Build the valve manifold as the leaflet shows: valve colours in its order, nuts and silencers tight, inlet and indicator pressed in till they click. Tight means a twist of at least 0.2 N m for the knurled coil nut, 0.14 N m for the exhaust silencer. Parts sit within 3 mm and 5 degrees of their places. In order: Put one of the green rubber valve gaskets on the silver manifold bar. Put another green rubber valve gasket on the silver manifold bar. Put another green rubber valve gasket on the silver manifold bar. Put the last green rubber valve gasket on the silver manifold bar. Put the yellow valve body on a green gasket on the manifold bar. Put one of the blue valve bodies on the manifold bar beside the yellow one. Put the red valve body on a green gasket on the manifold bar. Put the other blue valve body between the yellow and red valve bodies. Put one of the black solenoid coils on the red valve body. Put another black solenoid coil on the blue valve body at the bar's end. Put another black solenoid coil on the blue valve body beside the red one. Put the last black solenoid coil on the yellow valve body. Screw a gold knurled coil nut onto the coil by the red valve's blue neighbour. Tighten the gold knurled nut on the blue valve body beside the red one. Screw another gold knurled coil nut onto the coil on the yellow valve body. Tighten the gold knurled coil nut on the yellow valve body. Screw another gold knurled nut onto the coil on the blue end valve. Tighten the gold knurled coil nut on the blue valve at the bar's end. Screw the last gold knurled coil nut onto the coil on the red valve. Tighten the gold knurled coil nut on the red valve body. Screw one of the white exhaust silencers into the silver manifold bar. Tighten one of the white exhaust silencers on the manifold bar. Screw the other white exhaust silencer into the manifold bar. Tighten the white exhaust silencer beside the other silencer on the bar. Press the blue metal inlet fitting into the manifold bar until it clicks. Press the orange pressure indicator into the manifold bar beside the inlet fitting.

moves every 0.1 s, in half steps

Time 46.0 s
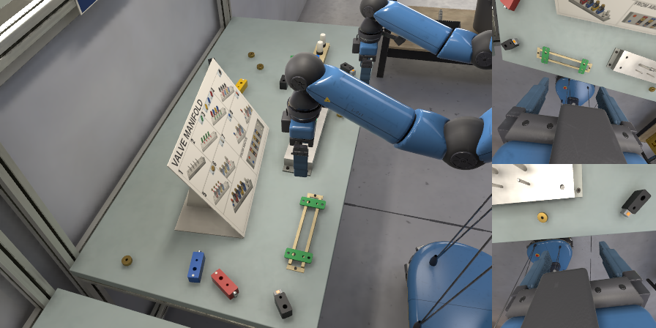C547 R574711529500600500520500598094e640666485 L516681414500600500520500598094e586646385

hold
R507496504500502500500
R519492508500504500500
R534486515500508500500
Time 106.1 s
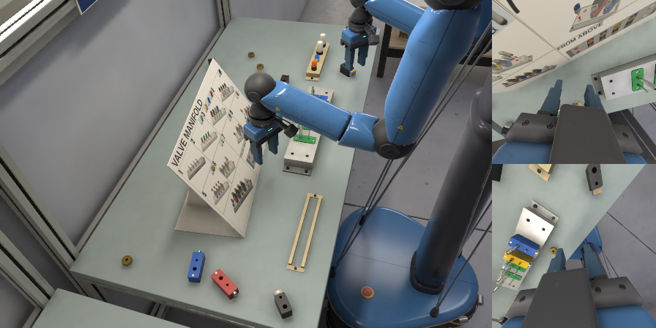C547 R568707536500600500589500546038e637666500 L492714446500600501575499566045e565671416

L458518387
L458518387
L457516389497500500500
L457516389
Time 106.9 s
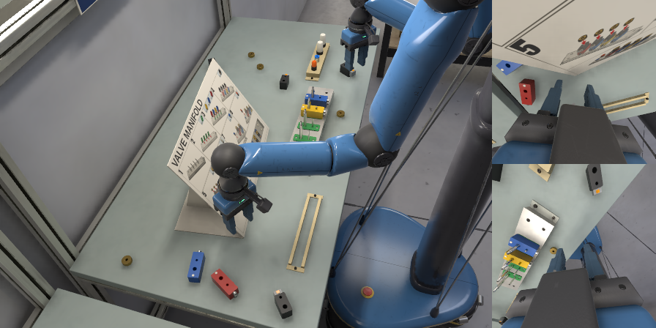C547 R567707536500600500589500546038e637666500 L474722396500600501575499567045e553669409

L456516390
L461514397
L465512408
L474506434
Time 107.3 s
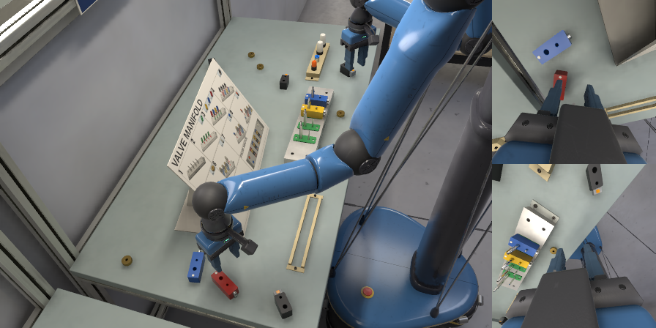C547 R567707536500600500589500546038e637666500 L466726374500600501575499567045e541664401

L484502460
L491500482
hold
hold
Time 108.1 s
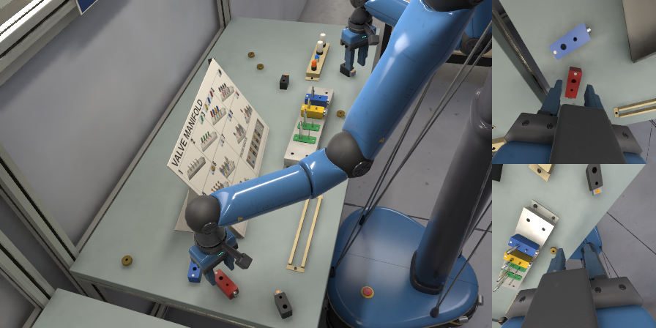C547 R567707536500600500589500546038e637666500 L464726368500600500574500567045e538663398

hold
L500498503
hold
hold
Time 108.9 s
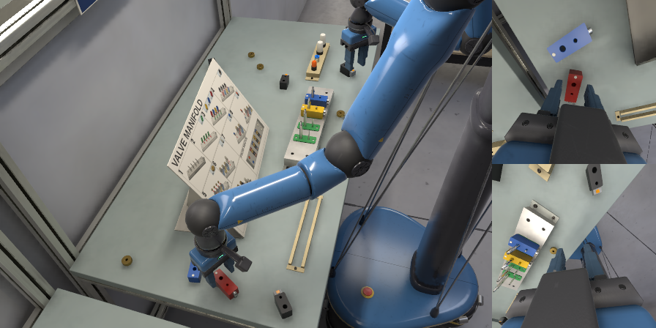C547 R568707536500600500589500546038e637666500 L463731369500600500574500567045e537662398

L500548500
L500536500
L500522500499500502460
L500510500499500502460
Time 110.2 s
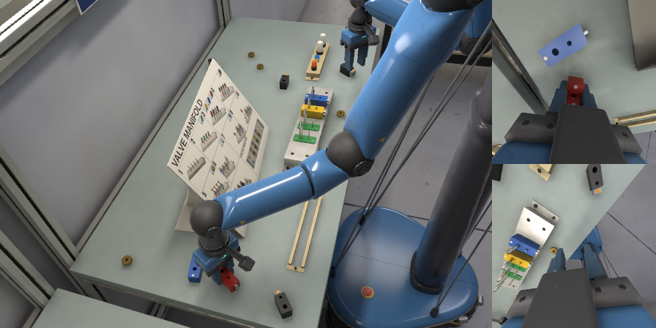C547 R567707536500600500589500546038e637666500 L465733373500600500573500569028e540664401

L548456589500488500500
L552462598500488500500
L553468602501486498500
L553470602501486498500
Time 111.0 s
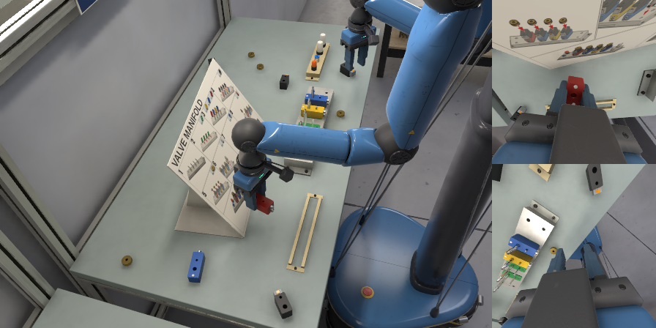C547 R567707536500600500589500546038e637666500 L487718416499600500557501582028e567671413

L555476603501486498500
L554476604501486498500
L554478604501486498500
L552478603501486498500
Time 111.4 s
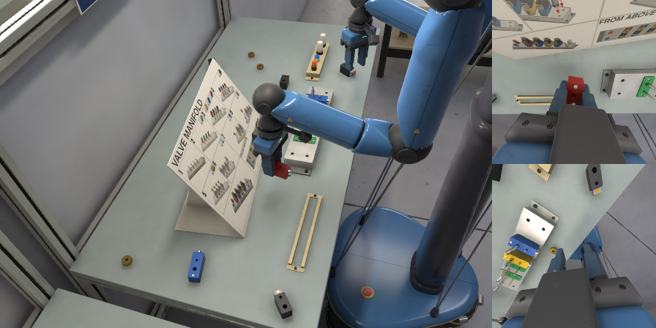C547 R568707536500600500589500546038e637666500 L499713439499600499548501588028e573671413

L553480602501486498500
L554482604503486500500
L555484606503486500500
L554486604501486498500
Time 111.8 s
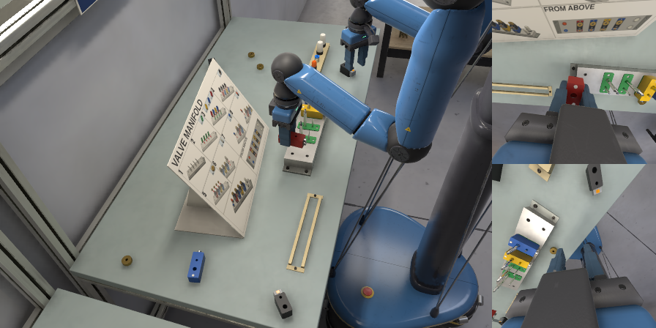C547 R567707536500600500589500546038e637666500 L511709461499600500539501592028e572671414

L550494596501486498500
L543502583501488498500
L528510557501492498500
L516514531501496498500
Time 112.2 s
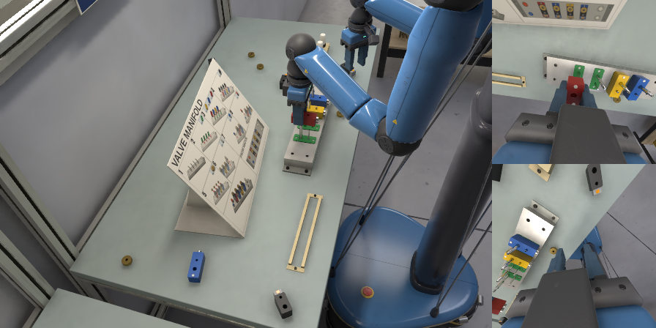C547 R567707536500600500589500546038e637666500 L519709478500600499531501595028e569671419

L507510514
hold
hold
hold
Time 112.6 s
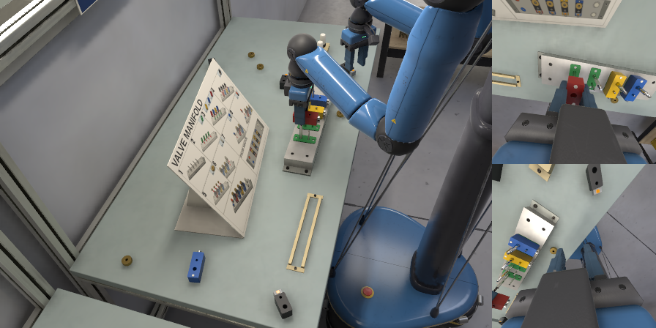C547 R567707536500600500589500546038e637666500 L520710480500600500530500595028e569671420

L499508502
L497516503
L499518502
L500516500
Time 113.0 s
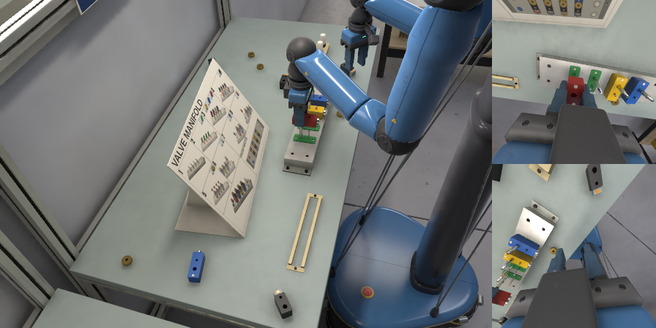C547 R567707536500600500589500546038e637666500 L520713481500600500530500595028e569671419

L500512500
L500510500
L500516500
L500526500
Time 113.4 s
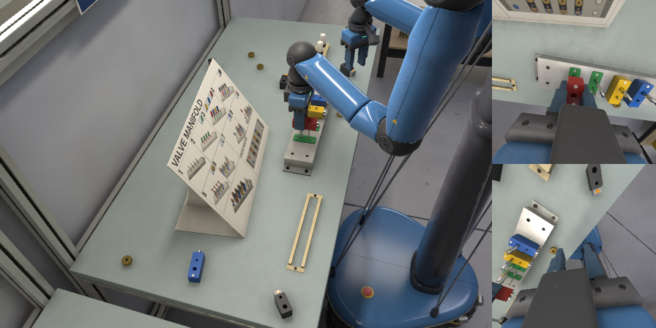C547 R568707536500600500589500546038e637666500 L520716480500600500530500595028e569671419

L500534500
L500538500
L498538499
L498534499502498501500
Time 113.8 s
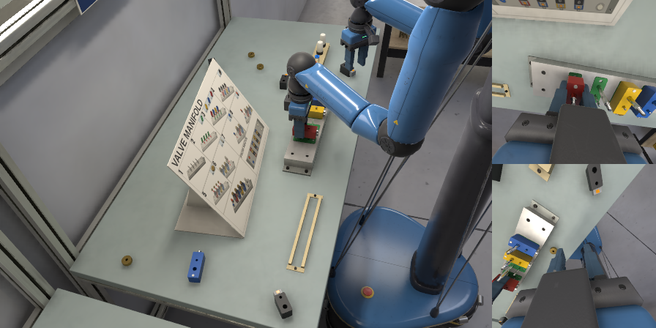C547 R568707536500600500589500546038e637666500 L520725480500600500530500595028e570671418

L500524500
L500514500
L500506500
hold
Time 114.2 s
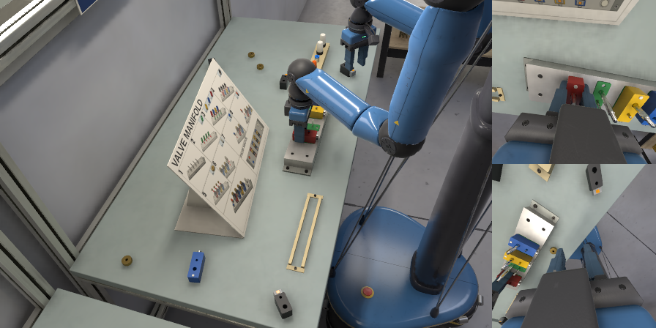C547 R567707536500600500589500546038e637666500 L520728481500600500529500596028e570671418

hold
L500500500500500500510
hold
hold
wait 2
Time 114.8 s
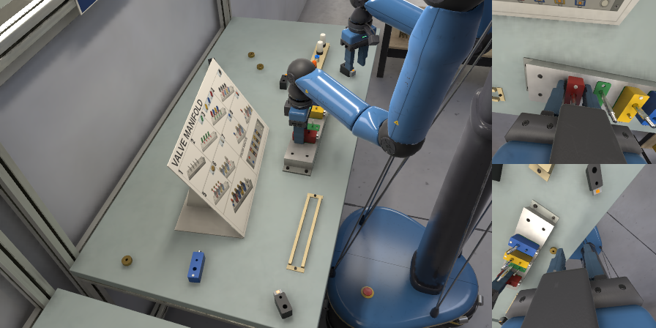C547 R567707536500600500589500546038e637666500 L520728481500600500529500596038e570671418

L500500500
L500488500
L500468500
L500444500
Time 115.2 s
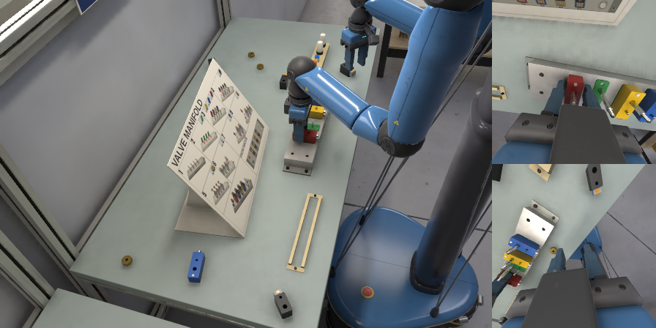C547 R567707536500600500589500546038e637666500 L520725481500600500529500596038e570671418

L500424500
L493424489500496500507
L480442471500488500500
L463464448500476500500
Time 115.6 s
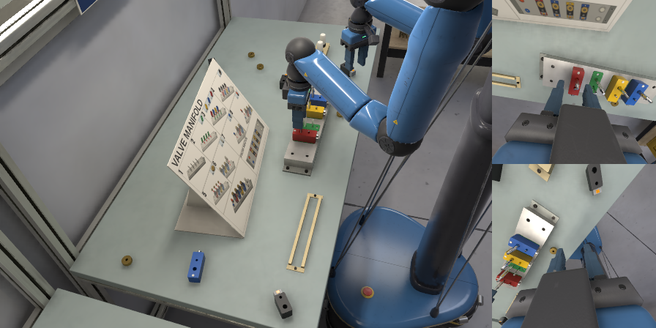C547 R568707536500600500589500546038e637666500 L518710478500600501525499597044e569671419

L445482423498462499500
L435490407498454499500
L431494401499452502500
L431496401499454502500
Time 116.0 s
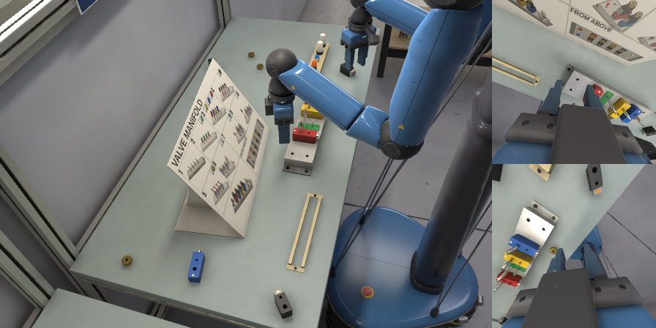C547 R567707536500600500589500546038e637666500 L505707459500600501493499600045e569671416

L431496401498454499500
L431494401497452500500
L431494401499452502500
L430494403499452502500
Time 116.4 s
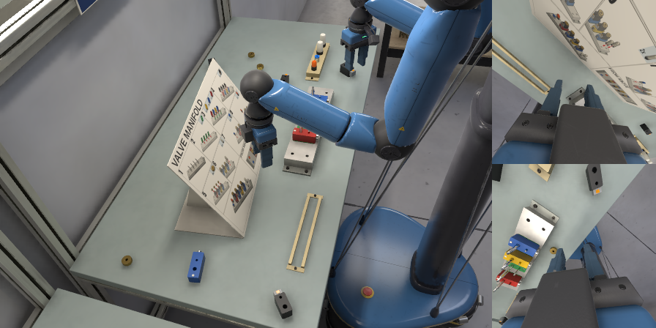C547 R568707536500600500589500546038e637666500 L490706437500600501459499591045e563671416

L428496401497452500500
L430494400497454500500
L430494400499454502500
L428494401499452502500
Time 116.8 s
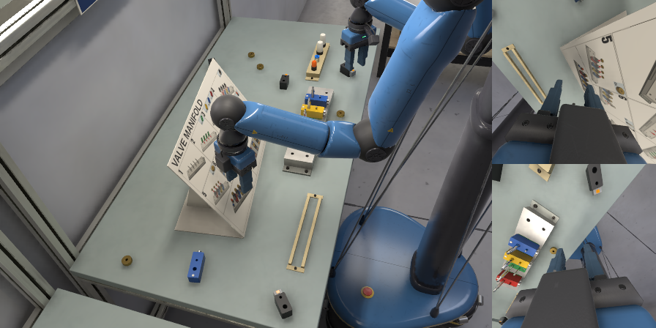C547 R567707536500600500589500546038e637666500 L475705415500600501429500571045e551669413

L430494403499452502500
L430494400499452502500
L430494400499452502500
L433494408500456500500
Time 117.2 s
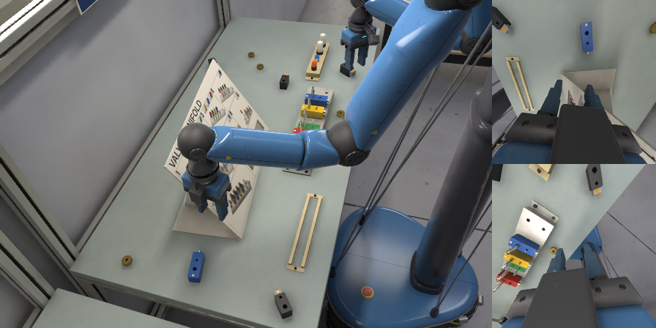C547 R568707536500600500589500546038e637666500 L460703393500600501409500541045e536663406

L440498419500460500500
L451518433497468500500
L463550448497476500500
L476576467499484502500
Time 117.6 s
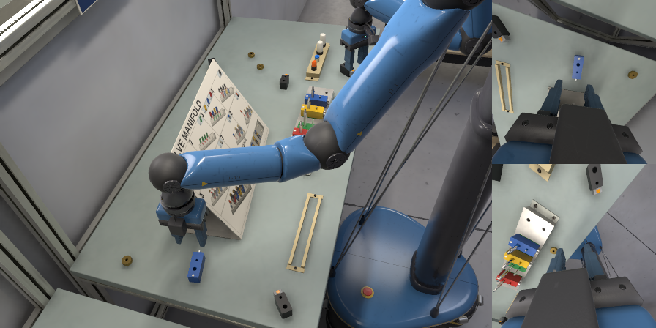C547 R567707536500600500589500546038e637666500 L449708378501600500401501517045e525656399

L487588481499490502500
L494580492
L496556499
L499530502500500503500
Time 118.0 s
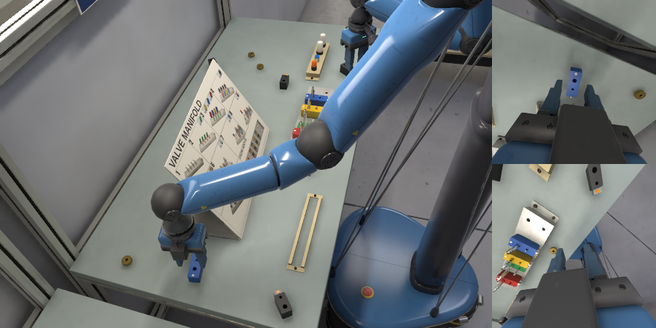C547 R567707536500600500589500546038e637666500 L447725375501600500401501512045e522654398

hold
L502502501
hold
hold
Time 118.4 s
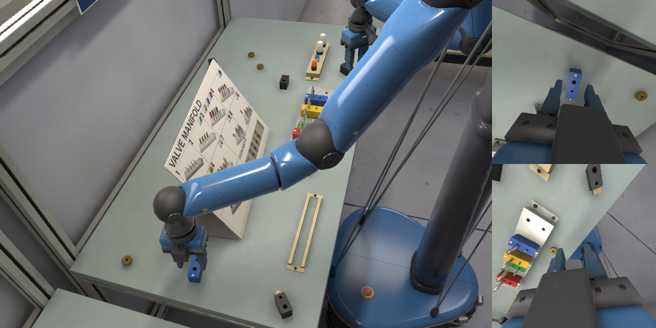C547 R568707536500600500589500546038e637666500 L447726375500600500401500512045e523654398

L499516502
L499532502
L499542502
L502546501
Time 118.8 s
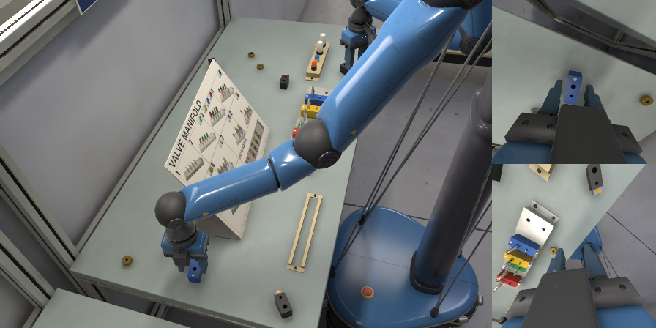C547 R567707536500600500589500546038e637666500 L447732375500600500401500512045e521653397

L502536501
L500522500500500500460
L500510500500500500460
L500502500500500500460
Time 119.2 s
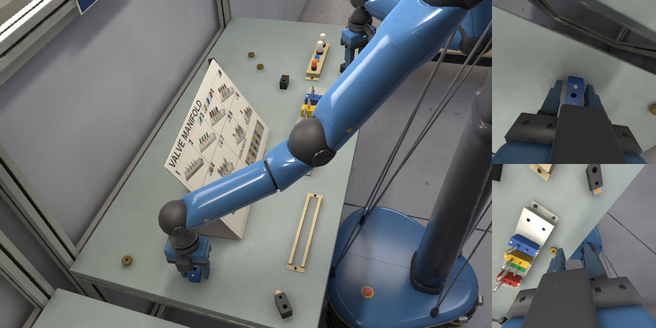C547 R567707536500600500589500546038e637666500 L447738376500600501401500512045e519651397

hold
hold
L500500500500500500465
hold
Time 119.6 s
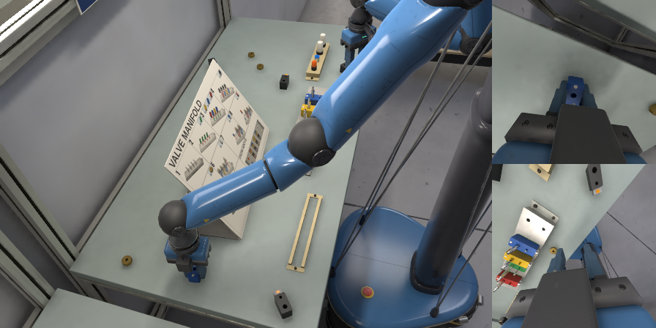C547 R568707536500600500589500546038e637666500 L447738376500600501401500512028e519651397

hold
L500496500
L500480500
L500458500
L502426501
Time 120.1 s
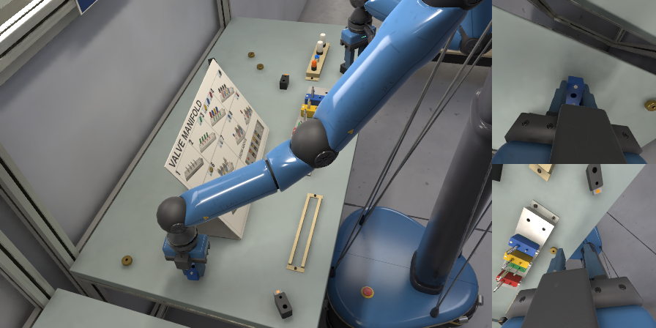C547 R567707536500600500589500546038e637666500 L447734376500600500401500512028e521653397

L507400504
L525396513500508500500
L544408526498516499500
L568436541500526497500
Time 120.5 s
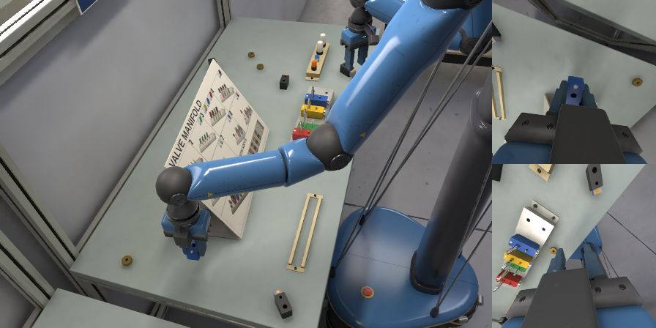C547 R567707536500600500589500546038e637666500 L450715377499600500401499516028e529659400

L587462552501532498500
L595482561501536498500
L594494568500538497500
L588500579500540497500
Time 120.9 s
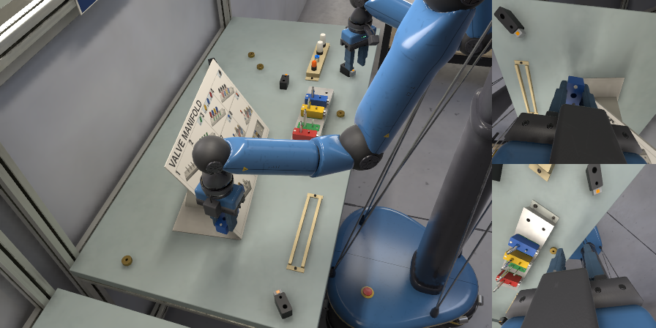C547 R567707536500600500589500546038e637666500 L471707391499600500410500543028e547667407

L582500586501542498500
L571500593501542498500
L563500596501542498500
L558500603501542498500
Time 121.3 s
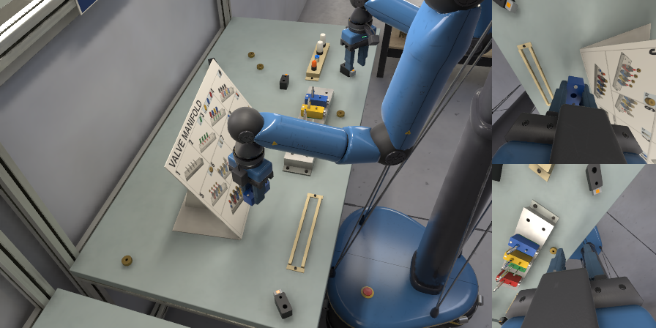C547 R568707536500600500589500546038e637666500 L487707411500600500427500569028e564671413

L552500606501542498500
L549500606501542498500
L549500606503542500500
L548500608503542500500
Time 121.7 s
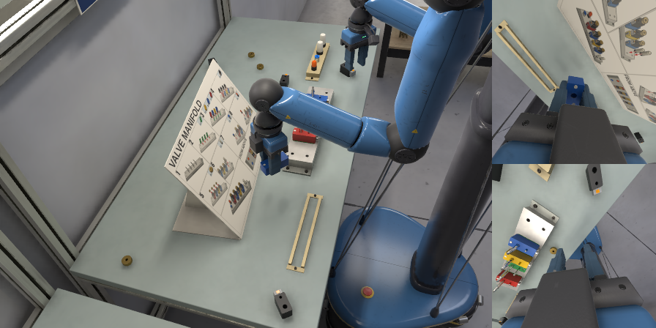C547 R567707536500600500589500546038e637666500 L498707434500600500452500588028e571671414

L547500609500542500500
L548500608500542500500
L548500608501542498500
L548500608503542497500
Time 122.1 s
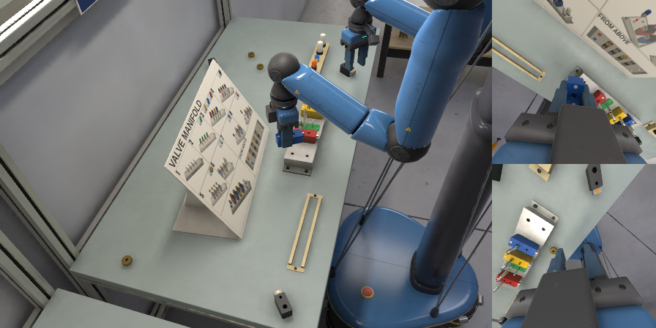C547 R567707536500600500589500546038e637666500 L508706458499600499482501598028e571671415

L547500609501542498500
L547502609503542500500
L547502606503540500500
L543506595501536498500
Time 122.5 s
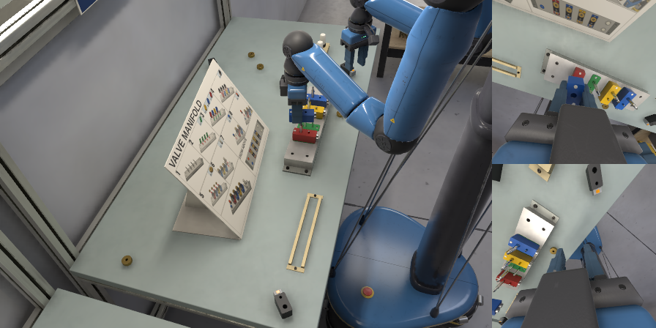C547 R567707536500600500589500546038e637666500 L518707481499600500513500599028e567671421

L537510580501532498500
L525514555501522498500
L513516529500512500500
L505510512
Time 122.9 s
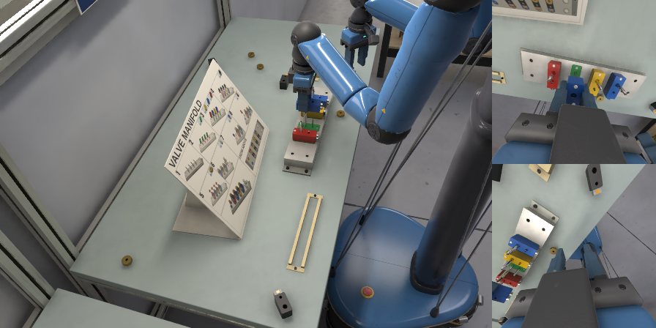C547 R567707536500600500589500546038e637666500 L524710493500600500529500596028e565670427

L502502504
hold
hold
L500508500
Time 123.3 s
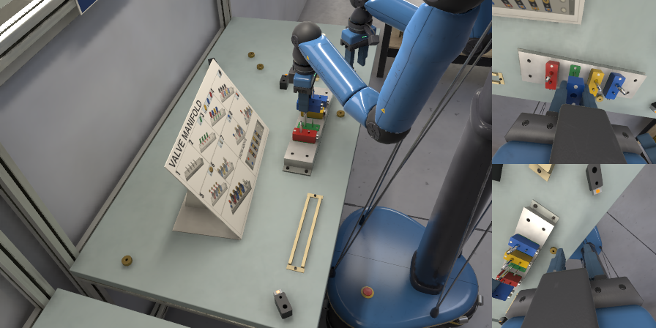C547 R567707536500600500589500546038e637666500 L524710494500600500530500596028e565670428

L500516500
L500518500
L501516498501500498500
L500514500
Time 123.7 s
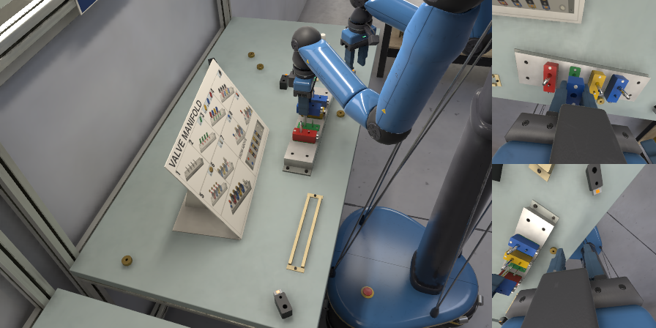C547 R567707536500600500589500546038e637666500 L524714494500600500530500596028e565670427

L500512500
L502516501
L500528500
L500536500
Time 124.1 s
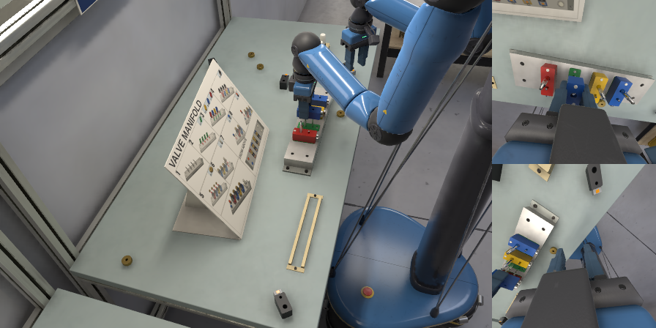C547 R568707536500600500589500546038e637666500 L524718494500600500530500596028e566670426

L500538500
L500536500
L500532500
L500524500
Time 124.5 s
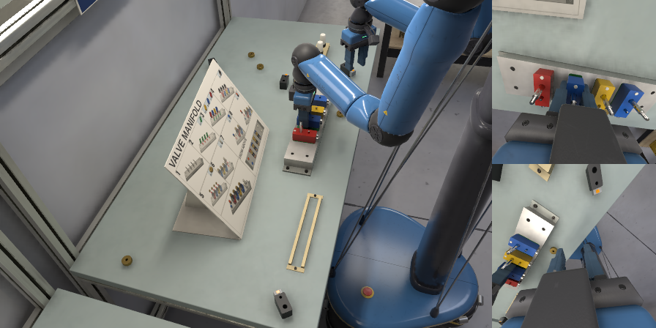C547 R568707536500600500589500546038e637666500 L524726494500600500530500596028e566670426

L500514500
L500506500
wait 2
L500500500500500500510
hold
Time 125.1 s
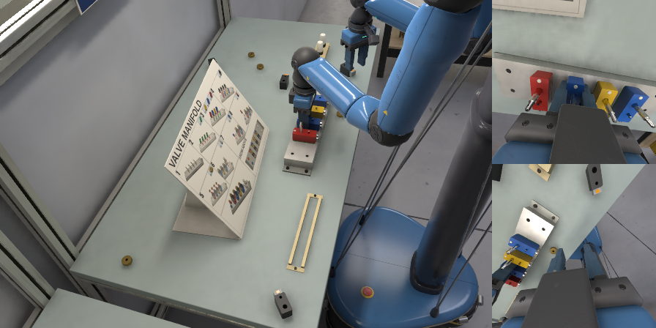C547 R568707536500600500589500546038e637666500 L524728494501600500530500596028e566670426

hold
hold
hold
hold
